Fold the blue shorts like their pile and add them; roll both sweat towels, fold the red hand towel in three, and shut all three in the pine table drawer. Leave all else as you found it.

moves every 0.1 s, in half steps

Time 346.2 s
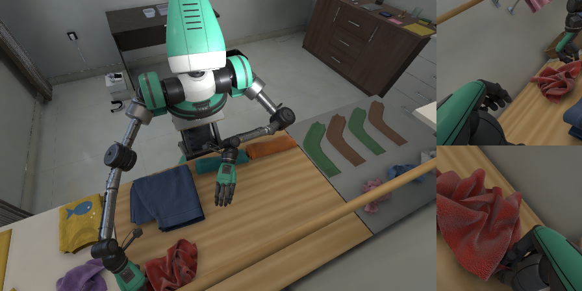C553 R432731265503600497569496427005t515534625i521553626m504555625r488554621l472550610e404674365 L505697333492587451515550586070t515495624i521411625m504411625r488410622l473410609e581681426

Rt504538482i498481490m500488495
Ri498479490
Rm501489495
hold
Rm502489495
Rt503535483
Rt503535482
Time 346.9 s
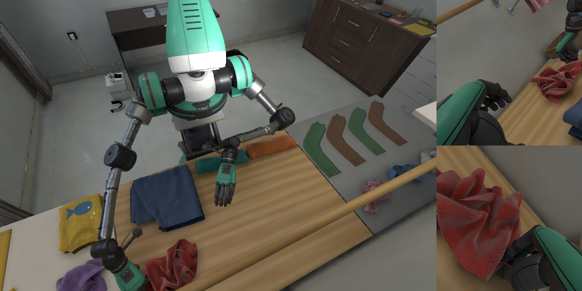C553 R431731265503600497568496427001t517538624i523555626m503554626r488547621l472549610e404674365 L504697333492587451515550586070t515495624i521411625m504411625r488410622l473410609e581681426

hold
Ri497477490m502488494
hold
R500498500500500500500
R500496503499502498500
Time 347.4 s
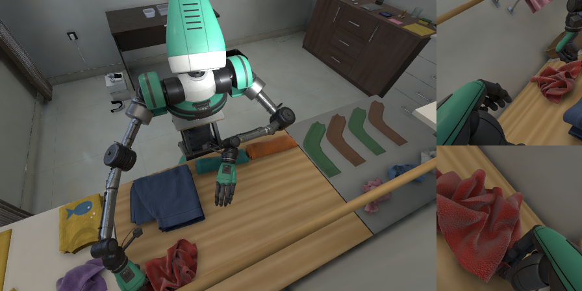C553 R432731265503600497568496427001t516538624i520555627m504553626r488547621l472549610e403674365 L505697333492587451515550586070t515495624i521411625m504411625r488410622l473410609e581681426

R501488504495504496500
R503478508494504495500
R503468508492504493500
R504468509492504493500
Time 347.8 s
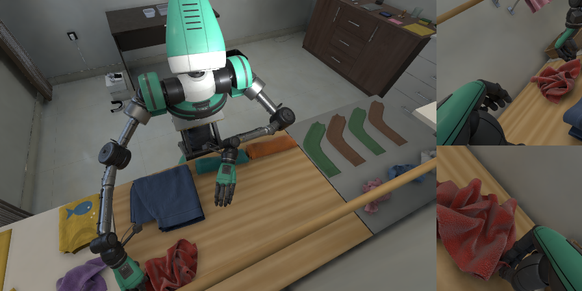C553 R432726266507599492566490425001t516538624i520555627m504553626r488547621l472549610e397676368 L504697333492587451515550586070t515495624i521411625m504411625r488410622l473410609e581681426

R504468509492506493500
R503468508494506492500
R502470506494504492500
R502472506494504495500
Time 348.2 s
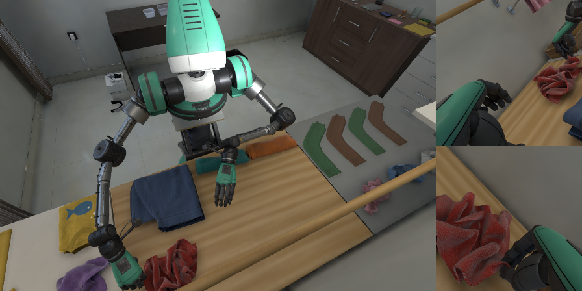C553 R433719268511598487562483424001t515538624i520555627m504554626r488547621l472549610e390676372 L504697333492587451515550586070t515495624i521411625m504411625r488410622l473410609e581681426

R504478505495504496500
R502484503498502497500t504535482
R502490503
R501496502499500498500
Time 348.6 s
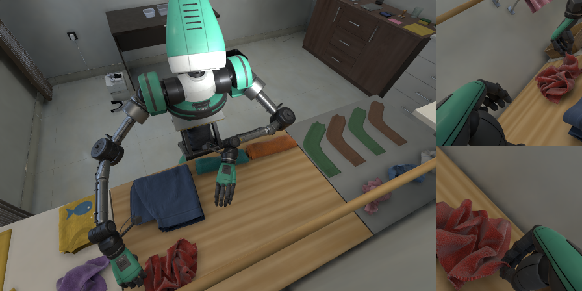C553 R434716268513598485561480423001t515538624i520555627m504554626r488547621l472549610e388676373 L504697333492587451515550586070t515495624i521411625m504411625r488410622l473410609e581681426

hold
R498500501
hold
R501496502
R502486503499502498500
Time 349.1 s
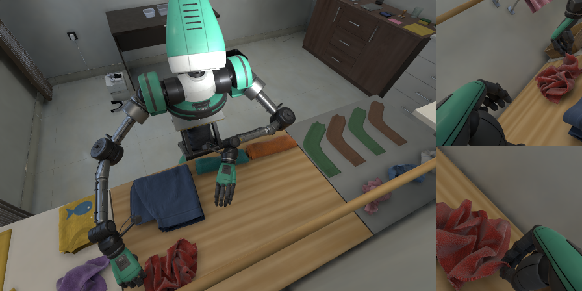C553 R434716268513598484561479423001t515538624i520555627m504554626r488547621l472549610e387676373 L504697333492587451515550586070t515495624i521411625m504411625r488410622l473410609e581681426

R505470506495504496500
R508452511492506496500
R509440513491506494500
R512436513491506492500
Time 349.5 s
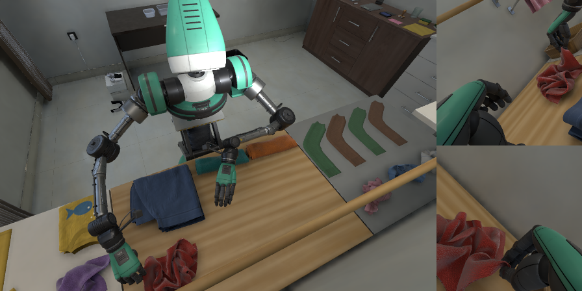C553 R435707270515597479557474422001t515538624i520555627m504554626r488547621l472549610e383674376 L504697333492587451515550586070t515495624i521411625m504411625r488410622l473410609e581681426

R512438513491508492500
R512438513490508493500e475478513
R512436513490506493500
R512436513492506493500
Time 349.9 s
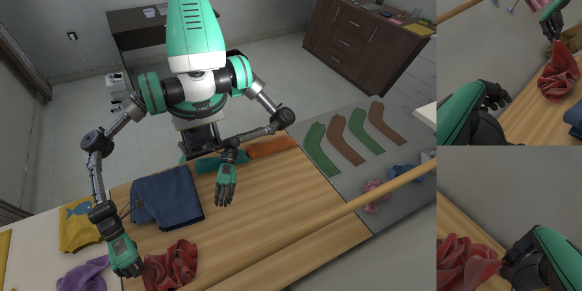C553 R438694272519594471551465422001t515538624i520555627m504554626r488547621l472549610e378670379 L504697333492587451515550586070t515495624i521411625m504411625r488410622l473410609e581681426

R512438513494504495500
R513438511492504496500
R513436511492504496500
R513436511494504495500
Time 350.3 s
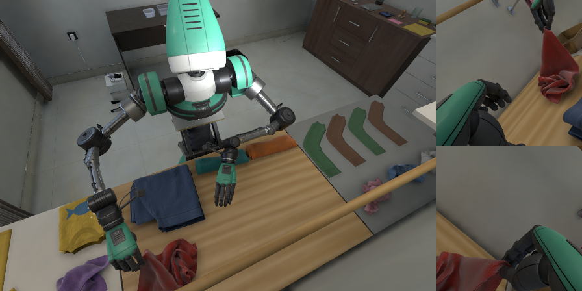C553 R441681274521591465547459422001t515539624i520556627m504554626r488547621l472549610e376667380 L504698333492587451515550586070t515495624i521411625m504411625r488410622l473410609e581681426

R513436511494502495500
R514438512492502496500
R516438511492504496500
R516438511494504495500
